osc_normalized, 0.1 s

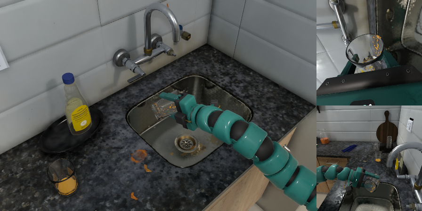R 657 -605 99, 71 -61 -34, -32 14 -94, 69. Camera 638 101 806, 5 -70 -71, -100 -7 0

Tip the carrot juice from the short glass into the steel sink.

[0.028, 0.024, -0.015, -0.180, 0.209, 0.116, -0.08]
